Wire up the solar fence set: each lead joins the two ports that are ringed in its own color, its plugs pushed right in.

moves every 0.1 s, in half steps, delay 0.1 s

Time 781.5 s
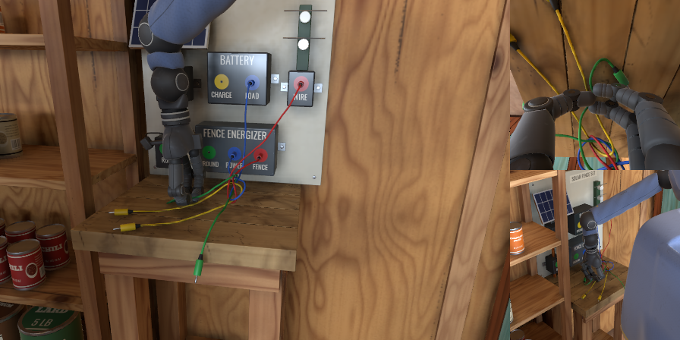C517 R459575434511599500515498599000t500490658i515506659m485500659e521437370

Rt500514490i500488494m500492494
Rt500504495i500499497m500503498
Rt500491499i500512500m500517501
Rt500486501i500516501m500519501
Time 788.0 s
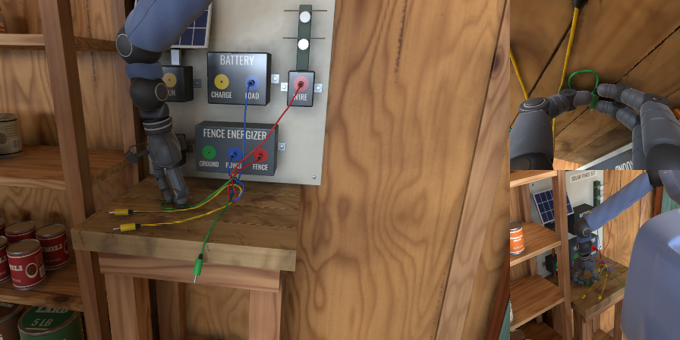C517 R451579443515598514451495587005t500484659i515512659m485512661e509433377

R499470499500492500500t500511494i500492497m500490495
R497448500499474499500i500492496
R493430502496456499500t500512493m500489494e508442483
R480424517496442499500i500491496m500488494e491432489
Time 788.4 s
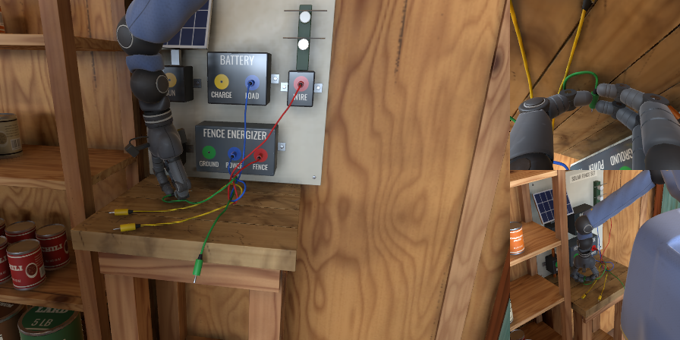C517 R451572443513598515439496579005t500485659i515512659m485512661e511424374

R465428533494436497500t500513492i500491495
R450446549494434497500m500487493
R440462559494436497500t500514492i500490495e447474522
R448474561494440497500t500515491e442480525
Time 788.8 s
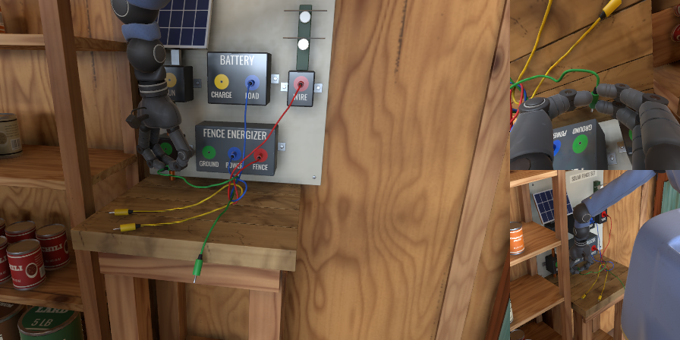C517 R442559451506598516410499543004t500485659i515511659m485512661e503414376

R456480557497446497500i500489494m500486492e449488524
R475490545499462499500t500515490e470500516
R490498532500478500500e482508511
R499502516t500516490i500488494m500485492
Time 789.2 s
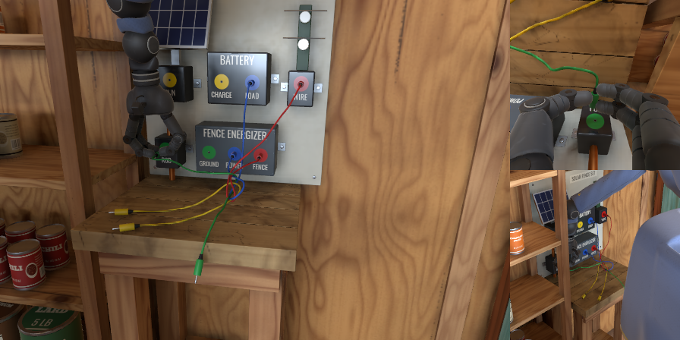C517 R435556463503599515401501510004t500485659i515511660m485512661e494412380

Rt500515491i500489494m500486492
Rt500514492i500490495m500487493
hold
R497498497
